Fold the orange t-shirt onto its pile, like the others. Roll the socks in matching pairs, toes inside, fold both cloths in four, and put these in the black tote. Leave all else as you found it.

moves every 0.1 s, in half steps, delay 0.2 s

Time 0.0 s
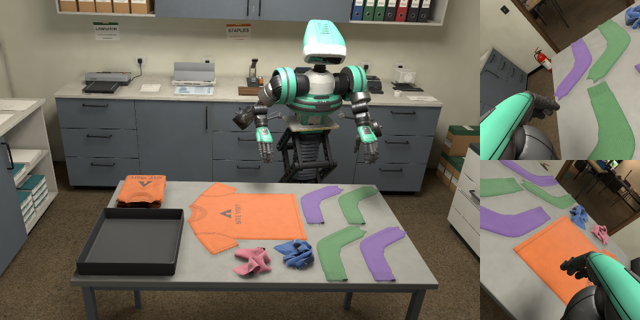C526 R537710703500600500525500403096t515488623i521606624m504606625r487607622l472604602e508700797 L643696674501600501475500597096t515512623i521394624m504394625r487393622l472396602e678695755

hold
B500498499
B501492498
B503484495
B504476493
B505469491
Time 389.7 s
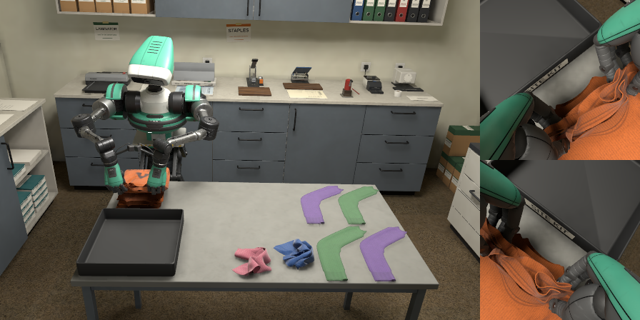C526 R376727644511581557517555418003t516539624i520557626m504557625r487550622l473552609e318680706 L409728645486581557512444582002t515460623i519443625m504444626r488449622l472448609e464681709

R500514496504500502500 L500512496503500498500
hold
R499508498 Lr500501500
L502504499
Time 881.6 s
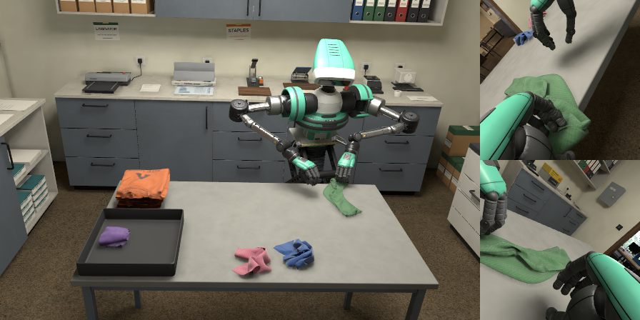C526 R591736685527594478573466441026t515527624i521567625m504567625r487568621l473570610e500675762 L635746713498600495551505586036t515479624i521428626m504427625r487427621l473425610e729685762

L502506503476500515500
L502506503476500515500
L502508503476500515500e516532537
L502508503476500515500t500501500i500499500l500499500
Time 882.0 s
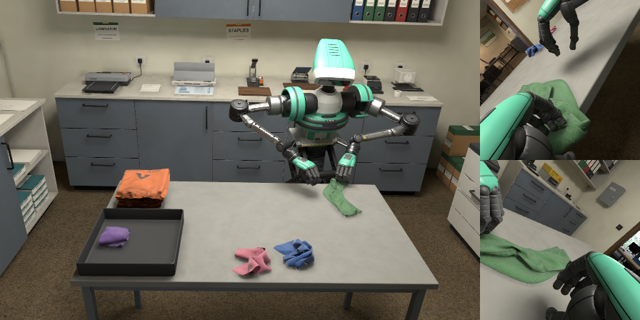C526 R591736685527594478573466441026t515527624i521567625m504567625r487568621l473570610e500675762 L635747713488597479549524584038t515479624i521427626m504426625r487426622l473425610e734692771

L502508503476500515500
L501508502475500513500t500502500i500498500m500499500r500499500l500498500
L503508501477500512500
L503508501478500514500t500499500i499501500m500501500r500502500l500502500
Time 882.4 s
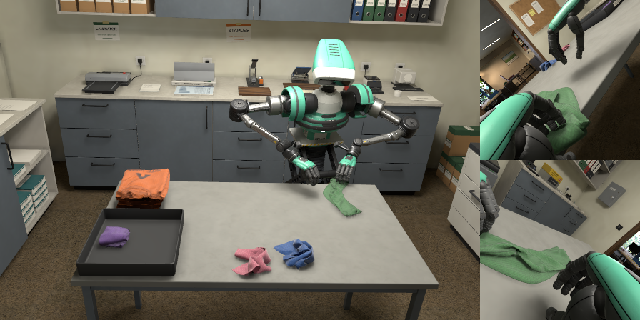C526 R591736685526594478573466441026t515527624i521567625m504567625r487568621l473570610e500675762 L635749713478590463546543578039t515480624i521426626m504426625r487426622l473424610e736700779

L500506500480500513500t501494499i499504499m500502499r500507500l500507500
L499504498481500511500t500498500i500503500m500502500r500502500l500501500
L500504496481498511500t500497500i500502500r500504500l500503500e495526522
L500504496481498511500t501490498i500505499m500503499l500503500
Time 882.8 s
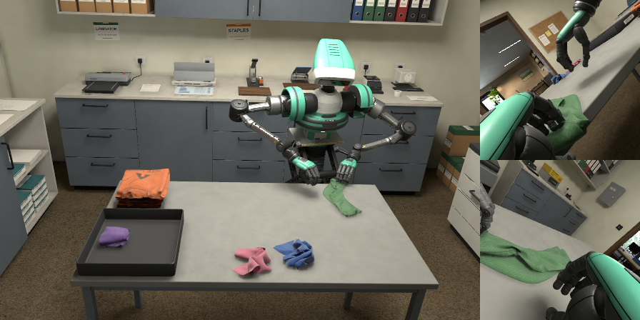C526 R591736685526594478573466441026t515527624i521567625m504567625r487568621l473570610e500675762 L634750713471582451542557570037t515479624i521427625m504426625r487428622l472426610e736706785

L498502497478500511500t500497500i500503500m500504500r500502500l500503500
L498502497477500512500t500495500i500504500m500502500r500503500l500504500
L498504497473500514500t501487497i500508498m500505499r500504500l500504500
L498506497474500516500t502474491i500515496m500508498l500504500
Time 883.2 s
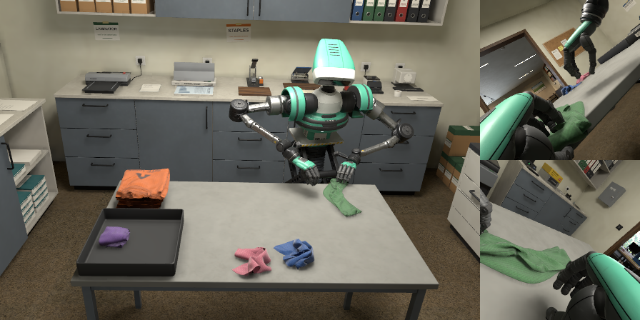C526 R591736685527594478573466441026t515527624i521567625m504567625r487568621l473570610e500675762 L634750712464570438535572560027t516472623i521432625m504430625r487432622l472430610e734714792

L499504498483500510500t502480493r500504500l500504500
Lt500493498i500506499r500504500l500504500
Lt500500501i499505499m500502500r500504500
Lt499502502i499503500r500503500l500503500
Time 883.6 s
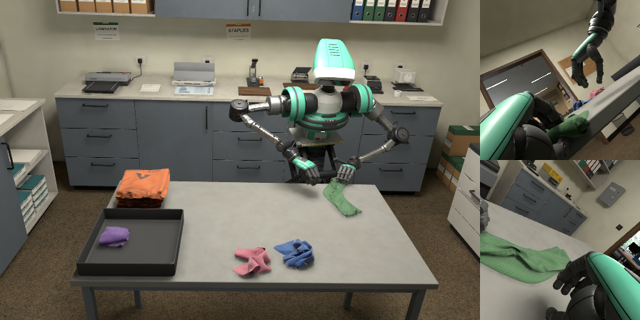C526 R591736685526594478573466441026t515527624i521567625m504567625r487568621l473570610e500675762 L633751711458557429529582549006t517458620i521438624m504436624r487436622l472435610e732718795

Lt499504502m500501501r500503500
Lt500504501i500501500l500502500
Lt500503501r500503499l500502500
Lt500502500
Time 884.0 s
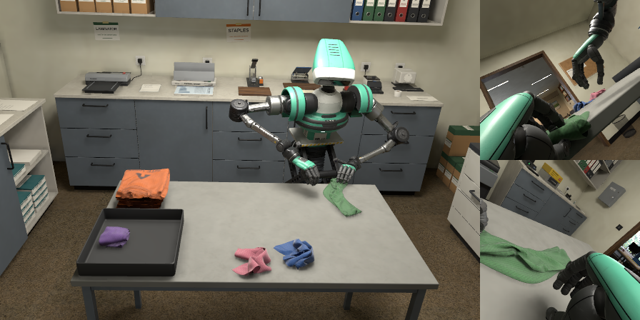C526 R591736685526594478573466441026t515527624i521567625m504567625r487568621l473570610e500675762 L633751711458556429529583549010t515463623i521439624m504437625r487440622l472438610e732718795

Lt500502501i500500501
Lt500502501
L500498500502500499500
L500494500507500496500t500502500i500499500r501498500l500498500
L499492498510500494500t500499500i500501500r501499500
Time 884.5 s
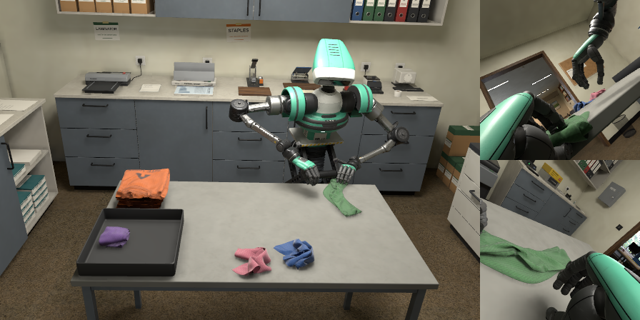C526 R591736685526594478573466441026t515527624i521567625m504567625r487568621l473570610e500675762 L633751711458557429529582549014t515467624i521439625m504437625r487441622l472440610e732718795

L499490498512500493500t500495499i500503499r500502500l500501500
L497490499512500493500t500490498i500506499m500502500
Lt501490497i500506498
Li500504499l500502500
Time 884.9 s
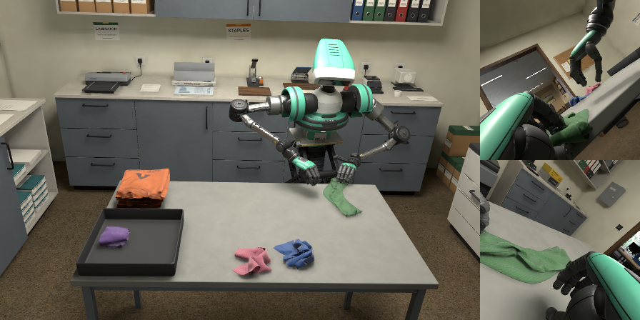C526 R591736685526594478573466441026t515527624i521567625m504567625r487568621l473570610e500675762 L633749711461564433533577555012t515465624i521440625m504437625r487441622l472439610e733716794

Lt500497499i500503499r500502500
Lt500500501i500502500
Lt500497499i500504499m500501499
Lt501490497i499507498m501503499l500501500
Lt502482493i499511496m501506498
Lt503477490i499514495m501507498
Lt503476489i499516494r500501500
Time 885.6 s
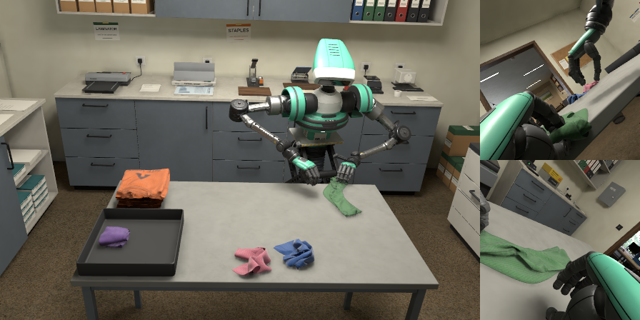C526 R591736685526594478573466441026t515527624i521567625m504567625r487568621l473570610e500675762 L633749711462565435533576556005t516461623i521441625m504440624r487444622l472442610e733715793

Lt503476488m500507497l501501500
Lt503476488i499517493r500502500
Lt503476488i499518493l500501500
hold
Lt503475488m500508497l500501500
hold
L501496497503500498500
L500488496510500496500i500519493r500501500
L497482495516500492500
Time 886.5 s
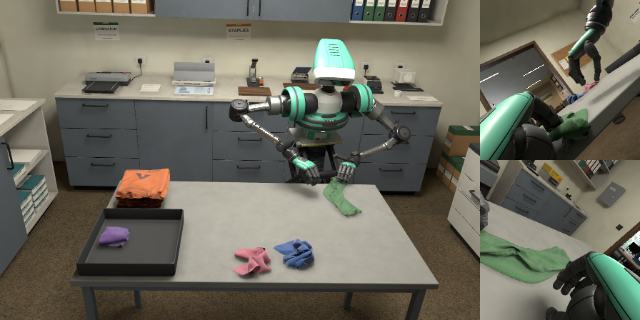C526 R591736685526594478573466441026t515527624i521567625m504567625r487568621l473570610e500675762 L633749711462566435534575556003t515459622i520441626m503441625r487446622l473444610e734715793

L494476494522500486500l500501500
L494474494526500484500
L493476493527500483500t504474488
L495480491529500482500r500501500
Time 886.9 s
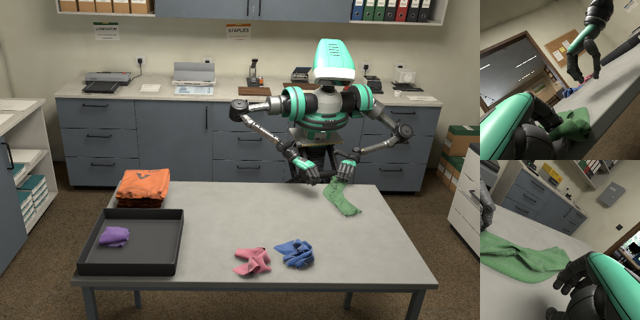C526 R591736685526594478573466441026t515527624i521567625m504567625r487568621l473570610e500675762 L633746710466574442537567564003t515459623i520441626m503442625r487447622l473445610e735711788

L495484491530500484500i500519493
L492486491530502484500m501508497
L494488490528500485500t504473487
L494490490528500485500i500519492l500501500
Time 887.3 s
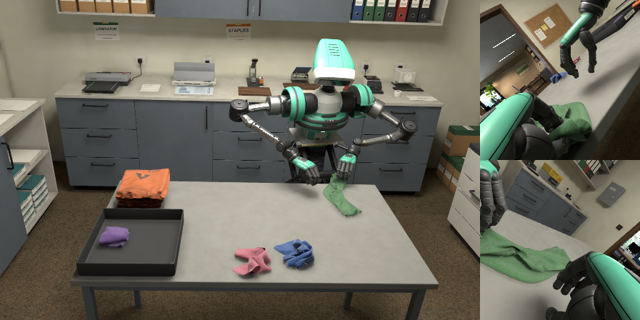C526 R591736685526594478573466441026t515527624i521567625m504567625r487568621l473570610e500675762 L632742708477589461545545577003t515460623i520442626m503442625r487447622l473446610e733697773

L493490488529500482500r500501500
L491490489529500482500
L491492489528500485500
L493494488528500485500e465458458
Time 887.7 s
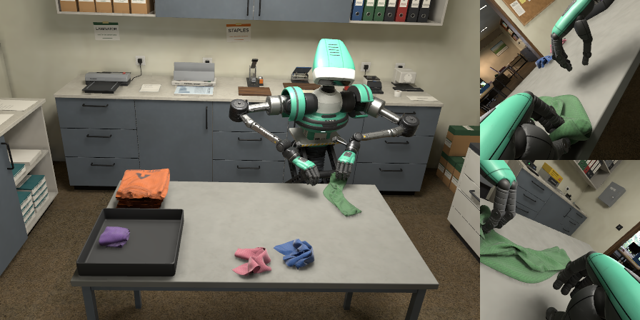C526 R591736685526594478573466441026t515527624i521567625m504567625r487568621l473570610e500675762 L631740706489597480550522584003t516460623i521442626m504443625r487448622l472446610e728688763

L493496488527500483500
L493498488527500483500
L493500488528500485500
L492500486528500485500
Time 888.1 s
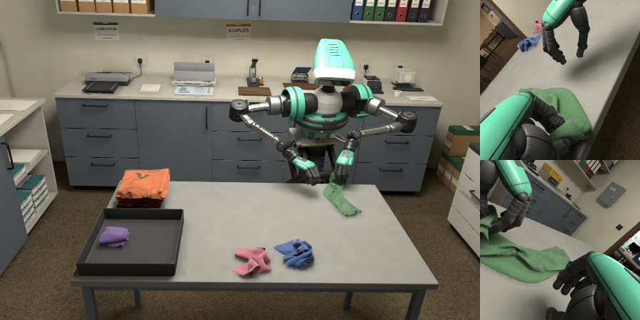C526 R591736685526594478573466441026t515527624i521567625m504567625r487568621l473570610e500675762 L630739705500600498551502586003t516460624i521443626m504443625r487448622l472446610e722681756

L492502486527500483500
L492502486527500483500
L493504488527500483500
L493506488527500483500
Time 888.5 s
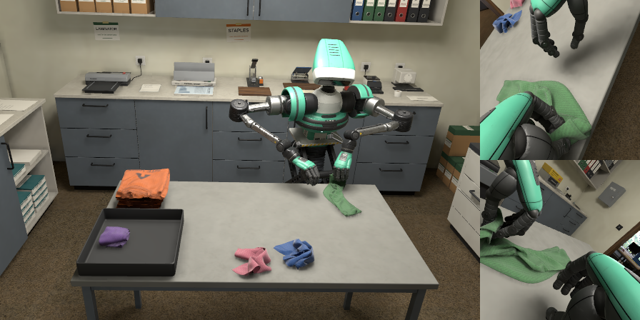C526 R591736685526594478573466441026t515527624i521567625m504567625r487568621l473570610e500675762 L629740703513597522549475583003t516460624i521443625m504443625r487448622l472446610e710678748

L493508488527500483500
L494510490527500483500
L494514490527500483500
L495516491524500485500t503471486
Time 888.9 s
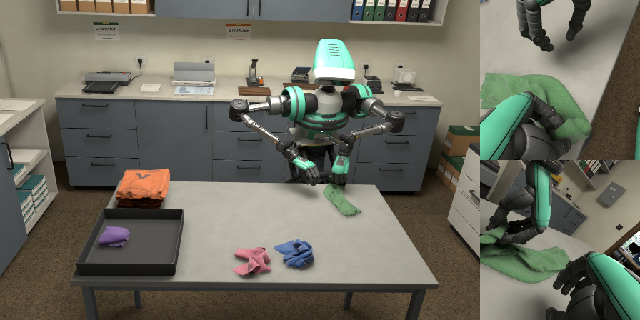C526 R591736685526594478573466441026t515527624i521567625m504567625r487568621l473570610e500675762 L628740701523589539545455577002t516461624i521443625m504443625r487448622l472446610e701678744

L497514495517500490500
L499510498510500494500
hold
Lm500507497
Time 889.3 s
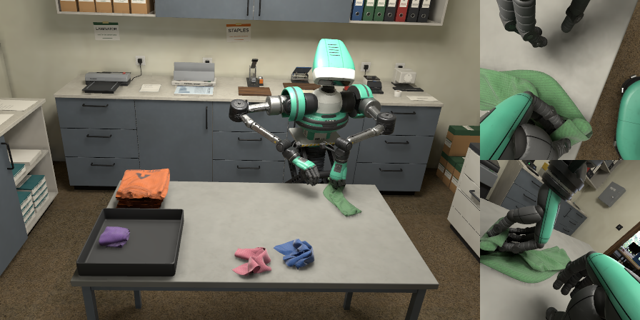C526 R591736685526594478573466441026t515527624i521567625m504567625r487568621l473570610e500675762 L627743700532577554539437567002t516461624i521443625m504443624r487448622l472446610e687680741

L500500500500500500500
hold
Lm501507497
hold
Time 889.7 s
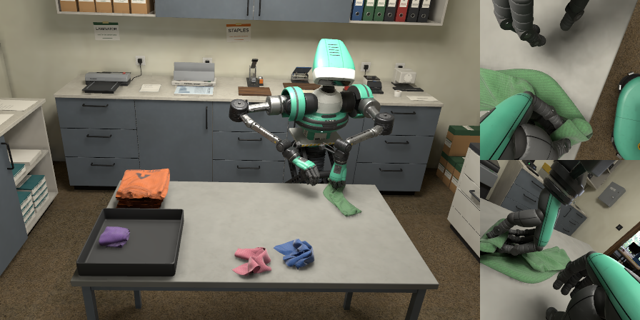C526 R591736685526594478573466441026t515527624i521567625m504567625r487568621l473570610e500675762 L627744700533577555539436566002t516461624i521443625m503443624r487448622l472446610e687680741

L500498500
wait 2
L500498500491500505500t503473487i499517493
L499498498483500510500t501483493i499511496m500504499r500497500l500497500
L499496498481500511500t500498499i499501499m500499500r500493500l499493500e540490508
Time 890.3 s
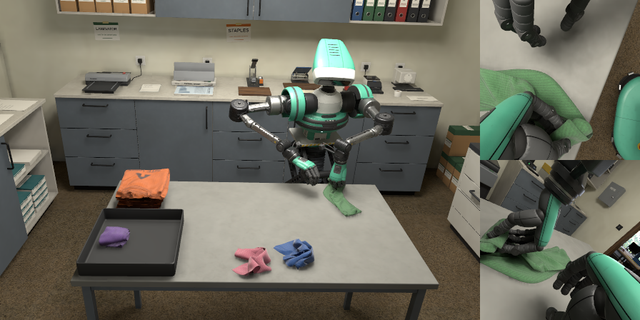C526 R591736685527594478573466441026t515527624i521567625m504567625r487568621l473570610e500675762 L627744700532578553540438567002t516461624i522443625m504443624r487448622l472446610e688680741

L499496498483500510500t499504501i499498500m500498501r501493500l500495499
L499496498484500508500t499508500i499495500m500495500r501492500l500494499
L499498498486500508500t499506500i500497500m500497500r500497500
L498498497483500510500t499508500i500494500m500494500r500495500l500493500
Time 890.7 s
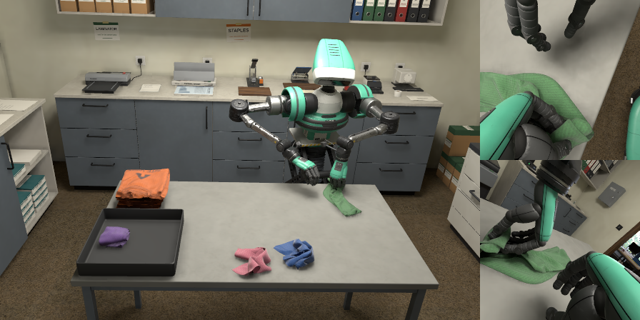C526 R591736685527594478573466441026t515527624i521567625m504567625r487568621l473570610e500675762 L626743699526586544544449574008t516464624i521441625m504441625r488442622l472441609e694678742

L499498498478500514500t500503500i500498500m500498500r500497500l500496501
L499496498476498515500t500504500i500496500m500496500r500495500l500494501
L499496498480498513500t500502500
L498498497483500510500t500504500i500495500m500495500r500495500l500495500
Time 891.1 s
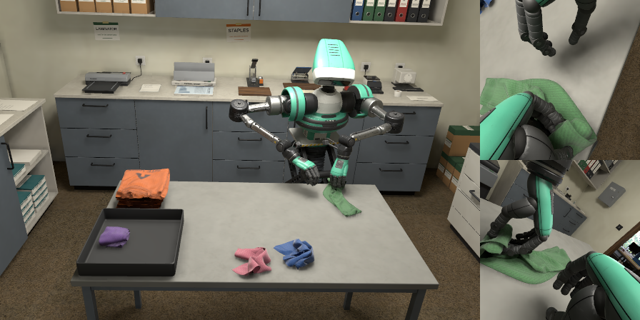C526 R591736685527594478573466441026t515527624i521567625m504567625r487568621l473570610e500675762 L625743697517594529548467581020t515471624i521436625m504436625r488436622l472434609e703679745

L498500497485500509500t500502500i500497500m500498500r500497500l500498500
L498498497486500508500t500505500i500495500m500495500r500495500l500495500
L498498497488500507500
L499498498493500504500
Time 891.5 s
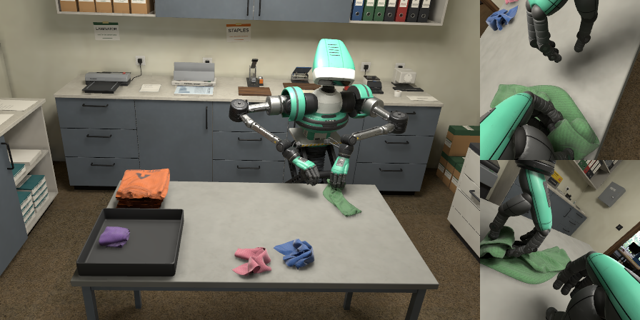C526 R591736685527594478573466441026t515527624i521567625m504567625r487568621l473570610e500675762 L625743696511598518549479584027t515474624i521432625m504432625r488431622l472430610e707679746

L500500500
hold
hold
L499500498498500501500t501502500i500498500m500498500r500498500l500498500
L498498497497500502500t501503500i500497500m500497500r500497500l500497500
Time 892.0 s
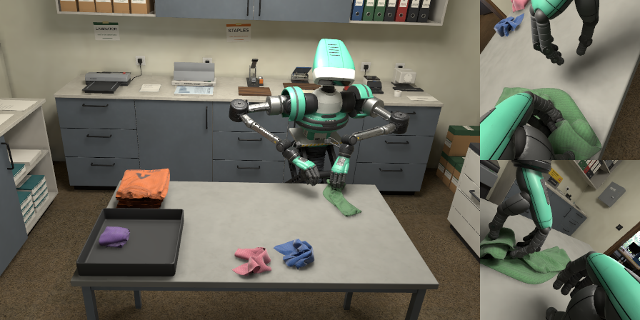C526 R591736685526594478573466441026t515527624i521567625m504567625r487568621l473570610e500675762 L624743696508599514550484585034t514478624i521429625m504429625r487428622l472426610e709680747

L498498497495500503500t500504500i500496500m500496500r500496500l500496500
Lt500502500i500498500m500498500l500498500
L499500498497500502500t500504500i500496500m500496500r500496500l500497500
L498498497495500503500
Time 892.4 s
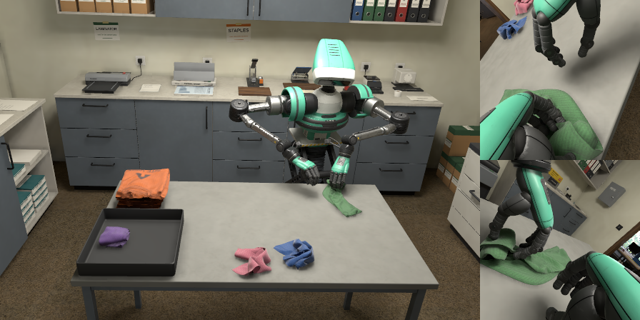C526 R591736685526594478573466441026t515527624i521567625m504567625r487568621l473570610e500675762 L624743695507599511550487585041t515481624i521425625m504425625r487425622l472422610e709680748

L500496500485500507500i500498500
L502492503478500511500e529502517
L503492505476500515500e534506521
L503490505474500516500i500499500l500499499
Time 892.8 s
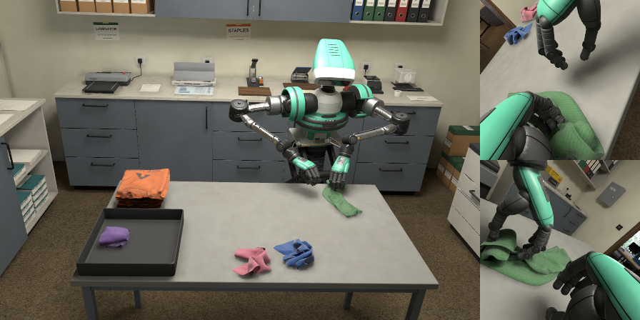C526 R591736685527594478573466441026t515527624i521567625m504567625r487568621l473570610e500675762 L624742694502600502551498586047t515484624i521422625m504422625r487422622l472420610e713681750

L504494507474500516500
L503494505476500515500t500498500i500502500m500502500r500502500l500501500
L502494508481500511500t500495500m500501500r500503500l500502500
L502496508486500508500t500498500m500502500l500504500
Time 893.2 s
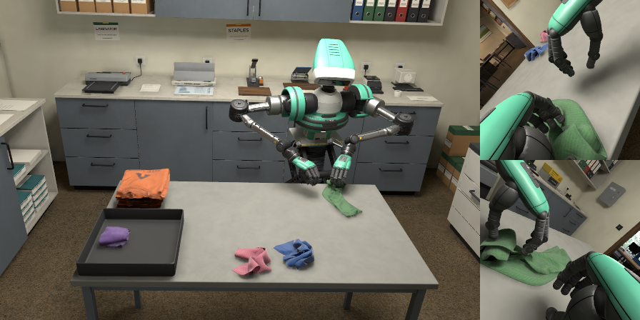C526 R591736685527594478573466441026t515527624i521567625m504567625r487568621l473570610e500675762 L624741695492599485550517585047t515484624i521422625m504422625r487422622l472420609e718684753

L504500507490500506500t500499500r500504500l500504500
L504500507491500505500t501491499i500505500m500503500r500504500l500504500
L503502505503500498500t500499500i500502500r500502500
L500502500515500491500t500498500i500502500r500502500
